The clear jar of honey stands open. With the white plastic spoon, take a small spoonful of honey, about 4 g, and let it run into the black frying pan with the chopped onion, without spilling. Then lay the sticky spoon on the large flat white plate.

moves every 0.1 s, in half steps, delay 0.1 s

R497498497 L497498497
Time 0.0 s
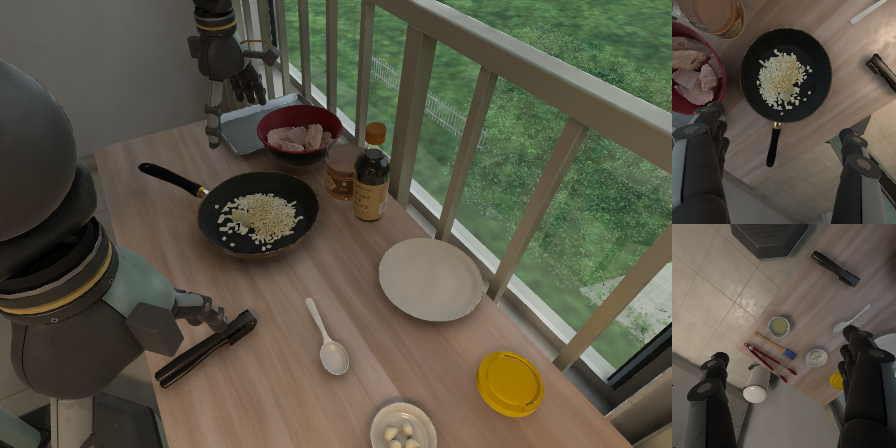C546 R467582283499600500528501596126t500425645i523574647m500574647r477574647e400502246 L460599412499600499472499404126t500576645i523426647m500426647r477426647e390490410

R497498497 Li500498499r500498499
Li500490495r500490495
Li500486493r500486493
Li500480489r500480489
Li500485491r500485491
Li500487491r500487491
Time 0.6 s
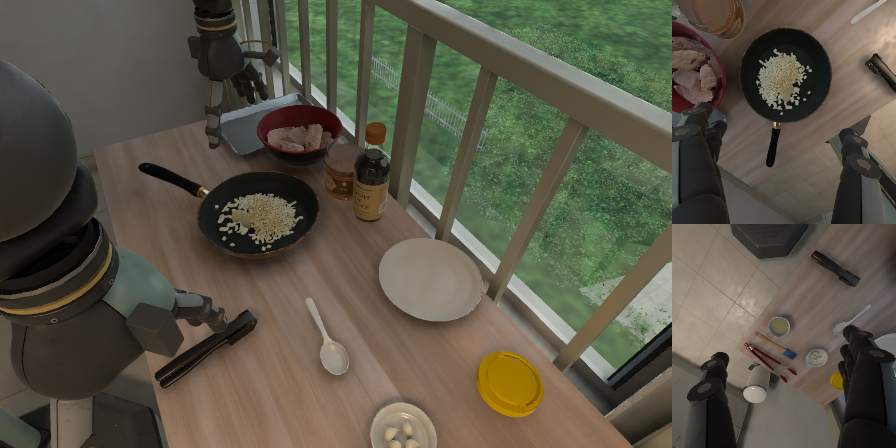C546 R468582283499600500528501596126t500425645i523574647m500574647r477574647e400502246 L460599412499600499472499404126t500576645i523412640m500426647r477412640e390490410

Li500491493r500491493
hold
hold
L502498491500490500500t500496500m500504500e510508506
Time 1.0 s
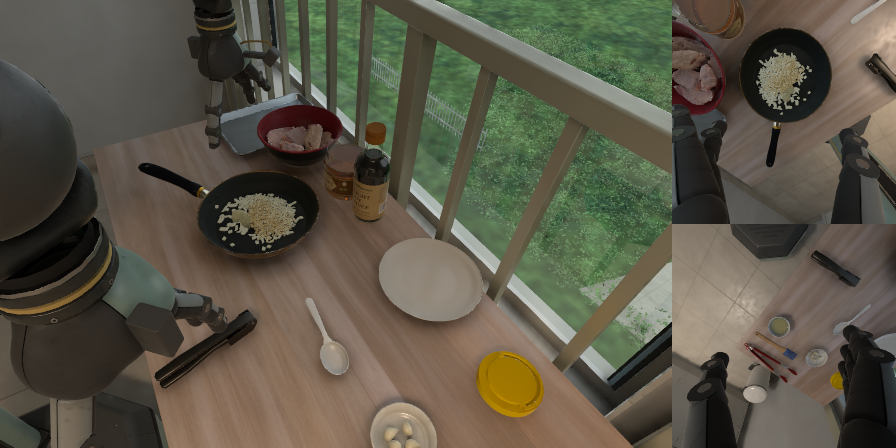C546 R468582283499600500528501596126t500425645i523574647m500574647r477574647e400502246 L460599412499600499472499404126t500576645i523399630m500426647r477399630e390490410

L510498479502476501500t500493500m500508500e518520513
L520500464503460503500t500490500m500510500e532536521
L527502449505446504500t500489500m500510500e545538515
L531502445505438504500t500491500m500510500
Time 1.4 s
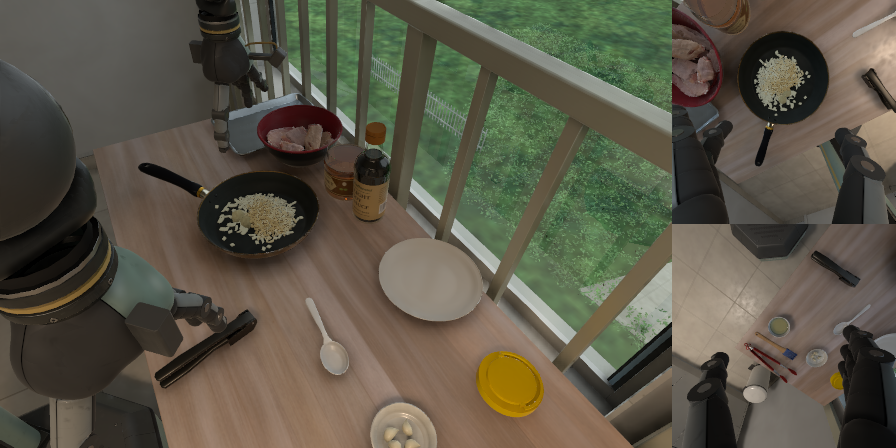C546 R467582283499600500528501596126t500425645i523574647m500574647r477574647e400502246 L463599408498600500489500401118t500569645i523398630m500434647r477398630e393494412

L532502440503434505500t500492500m500511500
L532502440503434505500t500494500m500511500
L532502440502432504500t500494500m500511500
L533502442500432506500t500494499m500511497
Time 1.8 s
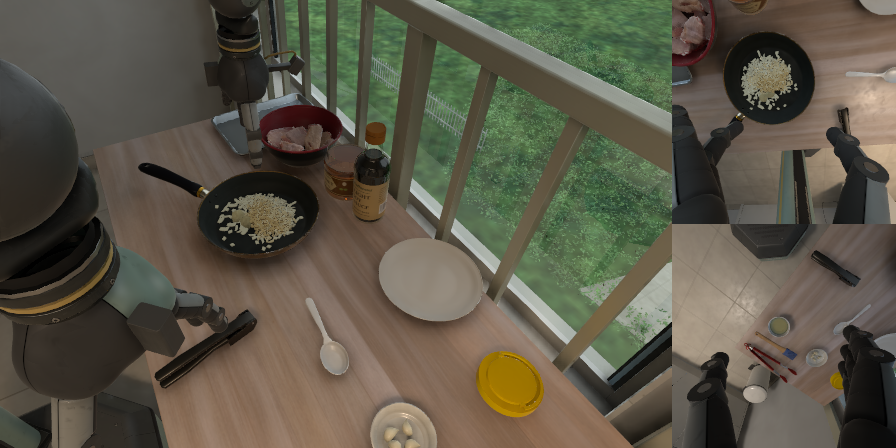C546 R468582283499600500528501596126t500425645i523574647m500574647r477574647e400502246 L470600396493600502536504407095t500559646i523398630m500447647r477398630e404498409

L532502443498434506500t500493499m500511493
L532504443498434506500t500492499m500511489
L533506442498432506500t500491499m500510486
L533510442498434506500t500491496m500510490
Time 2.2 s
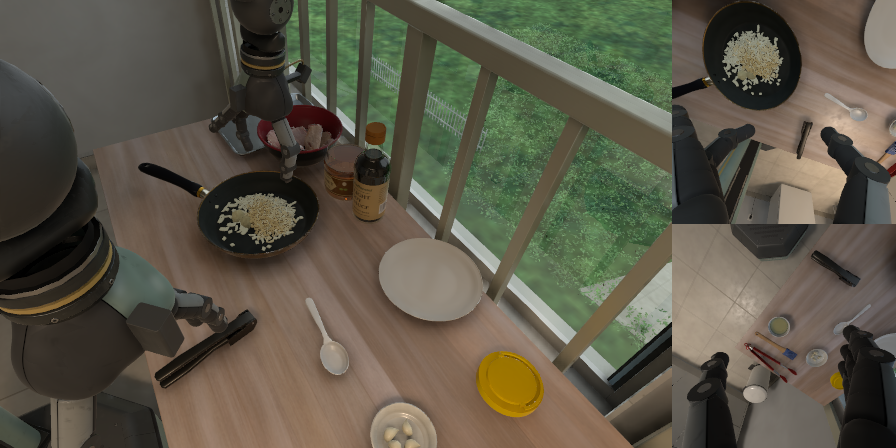C546 R468582283499600500528501596126t500425645i523574647m500574647r477574647e400502246 L478601384488599497576507436073t500552645i523398630m500461640r477398630e415502404

L532514443496432505500t500490493m500510495
L532522443496432505500t500491490m500510499
L532532443495432503500t500490488m500505500
L531540445495434503500t500490490m500505500
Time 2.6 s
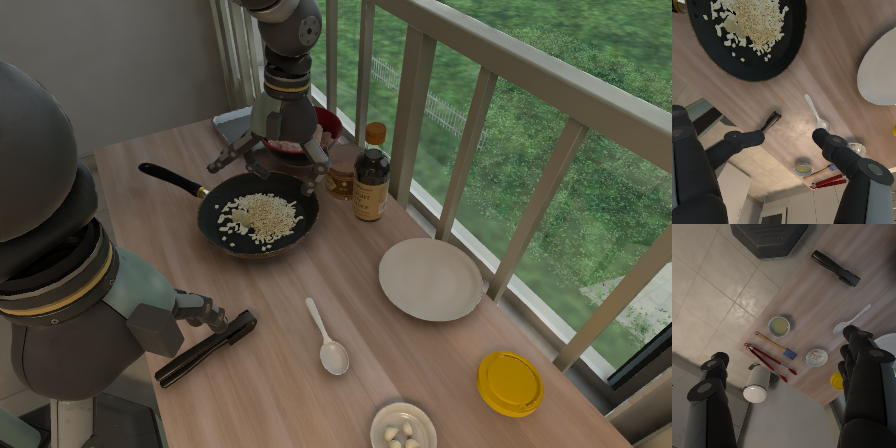C546 R468582283499600500528501596126t500425645i523574647m500574647r477574647e400502246 L484604373487599490596510474052t500542641i523398630m500472631r477398630e423508400

L529544446495438503500t500491494
L524542452494446500500t500493498
L517534464494458500500t500494500
L510518479497474500500t500494500
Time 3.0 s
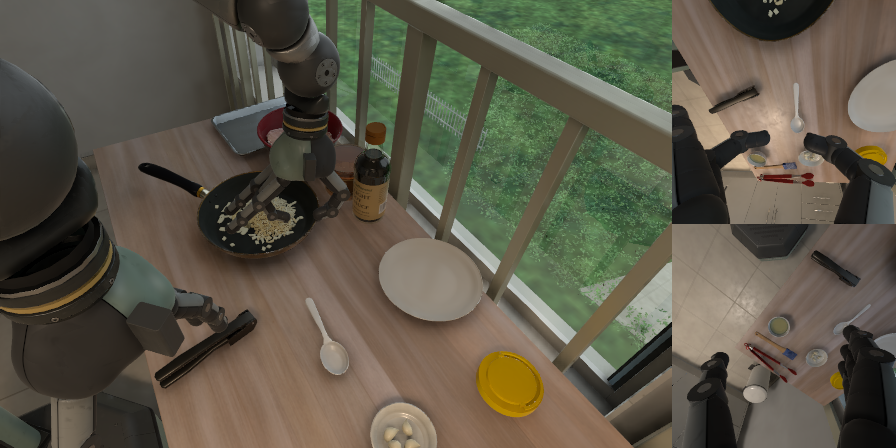C546 R468582283499600500528501596126t500425645i523574647m500574647r477574647e400502246 L492614360491598481596513525033t500529629i523398630m500478631r477398630e429517400

L502506491m500503499
Lt500495498i500503502m500506497r500503502
Lt500499500i500500499m500499500r500500499
Li500499499m500498501r500499499
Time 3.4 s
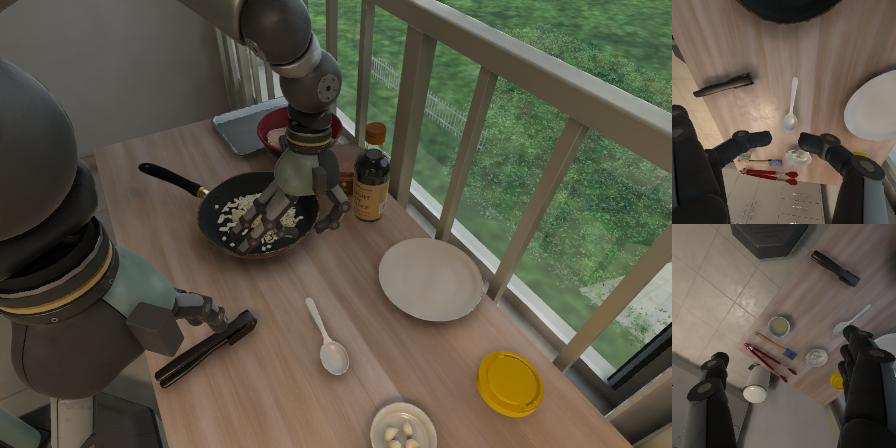C546 R468582283499600500528501596126t500425645i523574647m500574647r477574647e400502246 L494617358493598479592514536025t500524629i523399630m500481630r477399630e431520400

hold
hold
L496496499
L494496498
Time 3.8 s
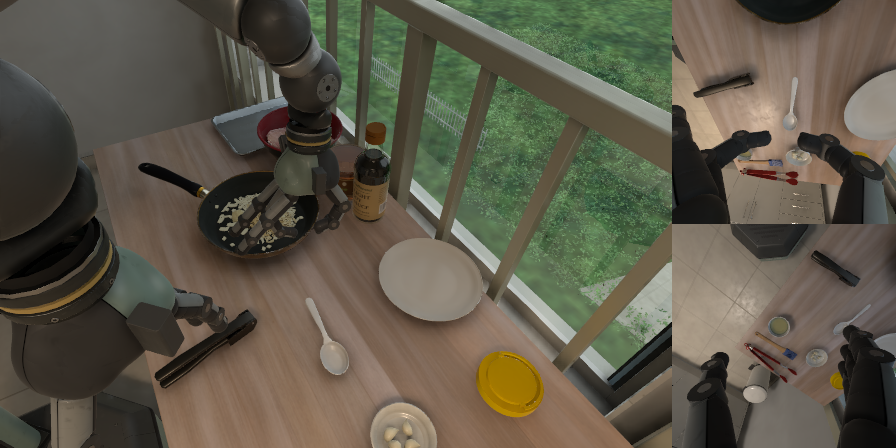C546 R468582283499600500528501596126t500425645i523574647m500574647r477574647e400502246 L494617358493598479592514535027t500523629i523397629m500479631r477397629e431520400

hold
hold
hold
R496504499 L498502499
R496514499e503520505 L498512499e504516495
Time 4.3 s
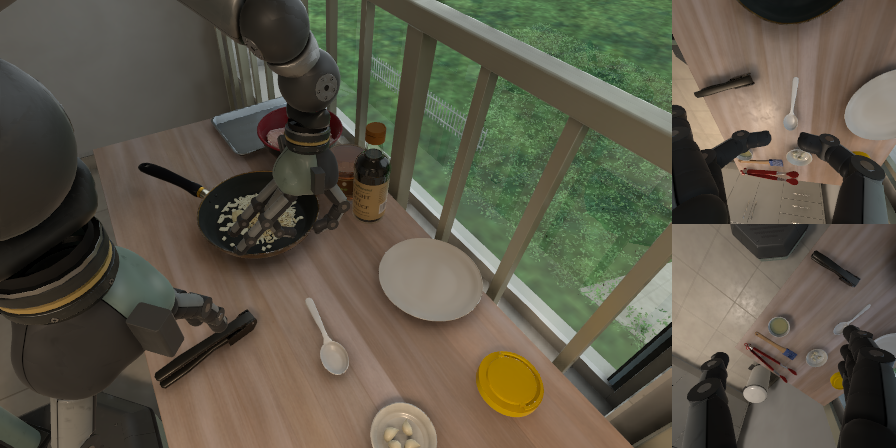C546 R468582283499600500528501596126t500425645i523574647m500574647r477574647e400502246 L493617358493598479592514535027t500523629i523397629m500479631r477397629e430520400

R497530497e503536505 L497528500e504532495
R497542497e505546504 L497542500e504544495
R497548500e504548501 L497548497e505546497
R496544499e503546503 L497544497e504544495
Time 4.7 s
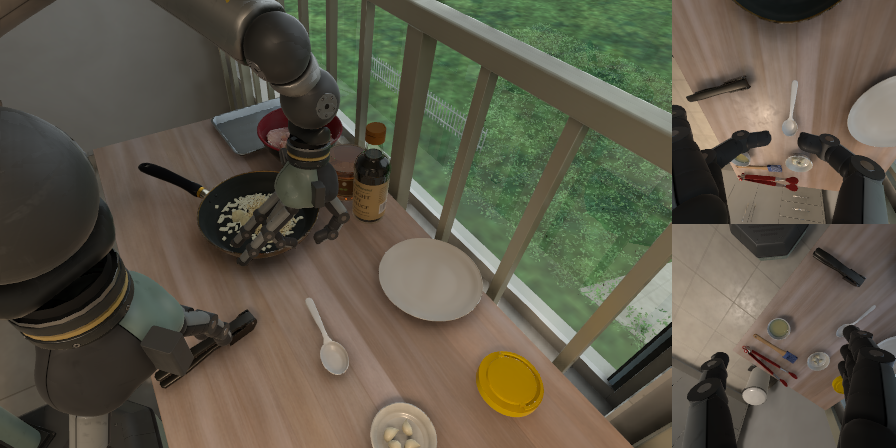C546 R468590283499600500528501596126t500425645i523574647m500574647r477574647e400508246 L494624358493598479592514535027t500523629i523397629m500479631r477397629e431525400

R496542499e502546504 L496540499e504544495
R496538499e503544505 L496536499e503544497
R496536499e503544505 L498534499e504542495
R497538497e503544505 L498536499e504540495
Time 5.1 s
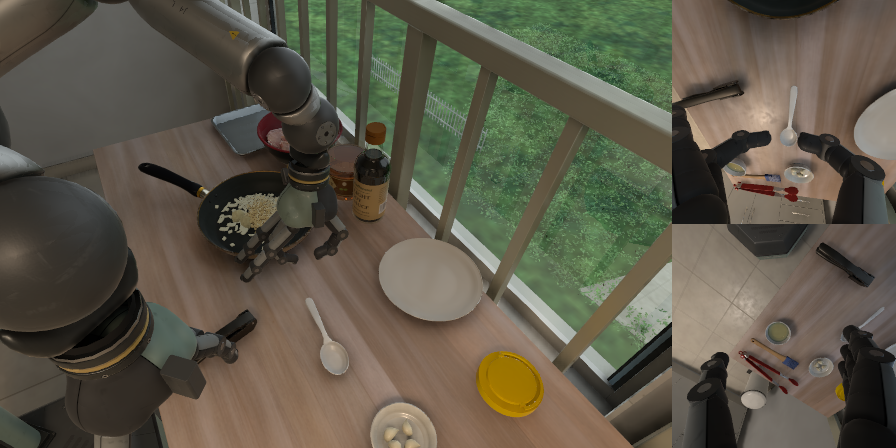C546 R467599283499600500528501596126t500425645i523574647m500574647r477574647e400517245 L493634357493598479593514535027t500523629i523398629m500479631r477397629e431534400

R497538497e500544506 L498536499e504540495
R497538497e500544506 L497536500e504542495
R496534499e501544508 L497534500e501542496
R496522499e499534510 L497522497e501532496
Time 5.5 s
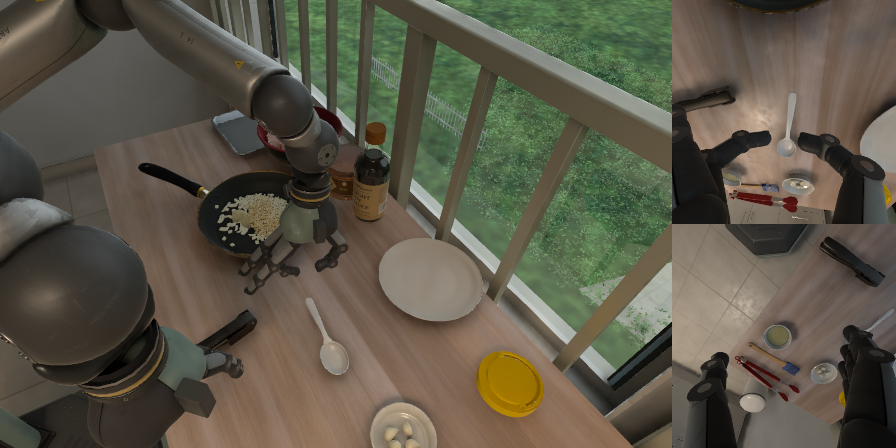C546 R468607283499600500528501596126t500425645i523574647m500574647r477574647e400526245 L493641358493598479593514535027t500523629i523398629m500479631r477397629e431543400

Re499518510 L497506497
hold
hold
hold
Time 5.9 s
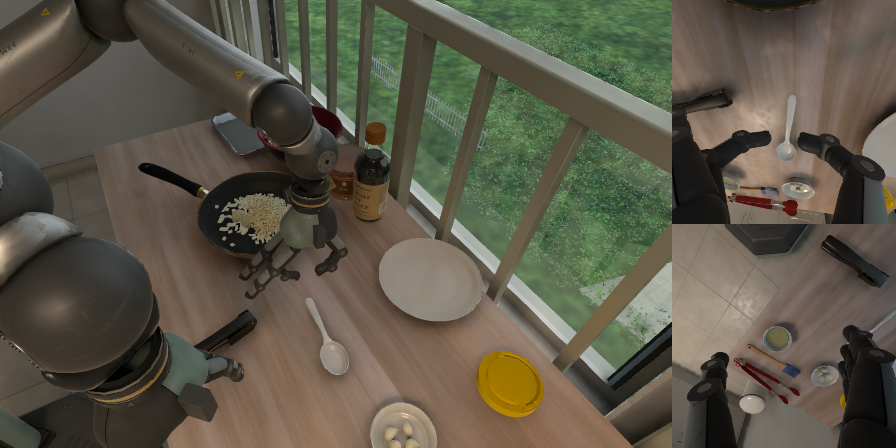C546 R467609283499600500528501596126t500425645i523574647m500574647r477574647e400529246 L493644357493598479593514535027t500523629i523398629m500479631r477398629e430547400

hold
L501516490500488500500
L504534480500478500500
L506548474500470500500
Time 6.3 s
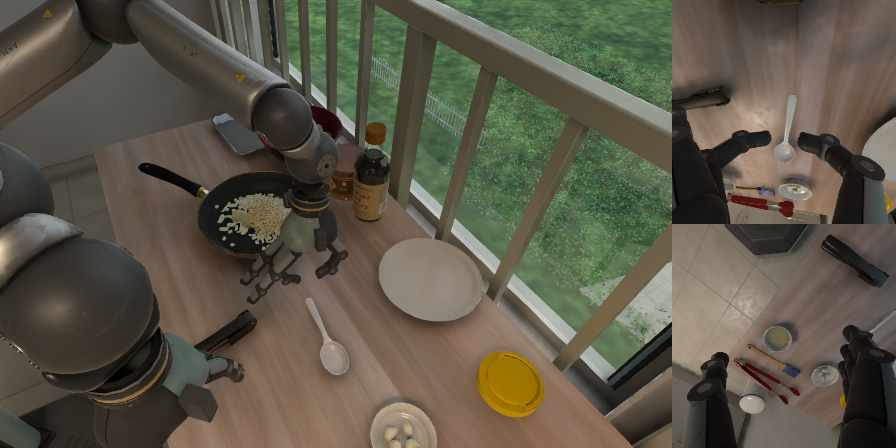C546 R467609283499600500528501596126t500425645i523574647m500574647r477574647e400529246 L494646356494598479590514541027t500523629i523398629m500479631r477398629e431548400

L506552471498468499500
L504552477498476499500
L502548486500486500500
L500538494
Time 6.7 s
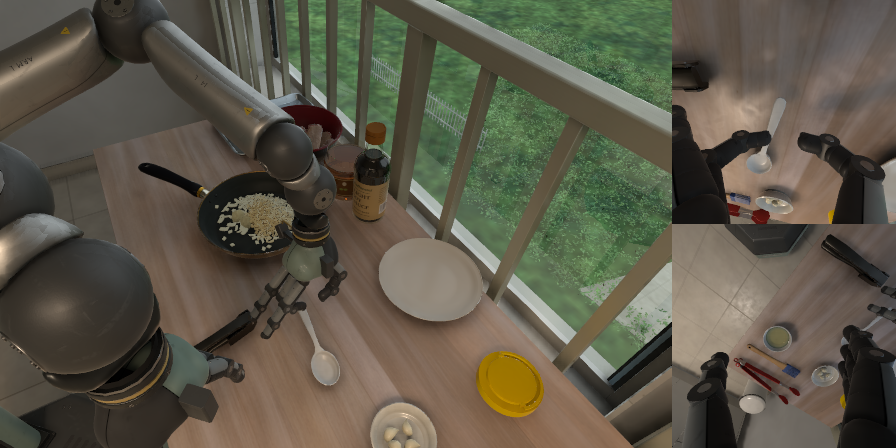C546 R467609283499600500528501596126t500425645i523574647m500574647r477574647e400529246 L496658351498598478581514557027t500523629i523398629m500479631r477398629e434554400

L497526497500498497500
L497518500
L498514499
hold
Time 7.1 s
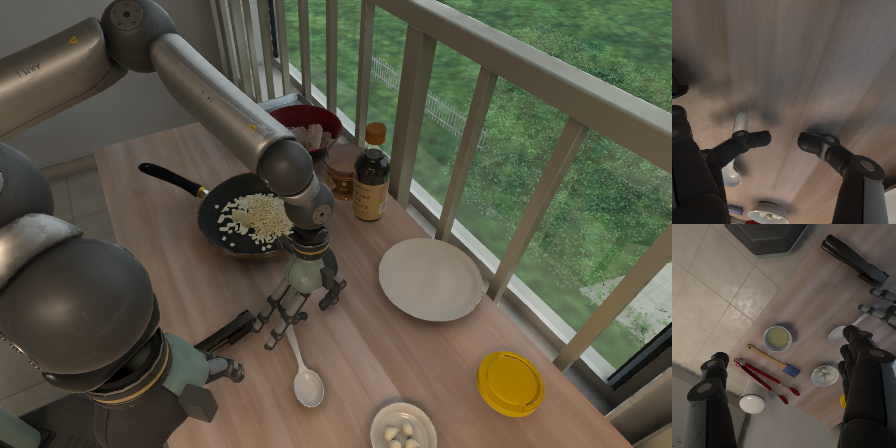C546 R467609283499600500528501596126t500425645i523574647m500574647r477574647e400529246 L496663351500598478580514559027t500523629i523398629m500479631r477398629e435558400

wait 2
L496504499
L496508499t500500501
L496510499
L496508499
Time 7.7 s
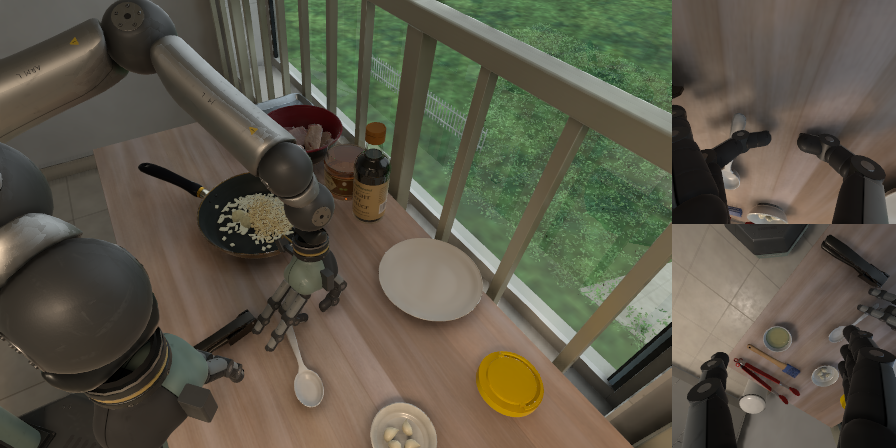C546 R467609283499600500528501596126t500425645i523574647m500574647r477574647e400529246 L496665351500598478580513559026t500523628i523398629m500479631r477398629e436558399

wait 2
L496488499t500501503
L494466498
L494446492
L487440484499502502500t500500499
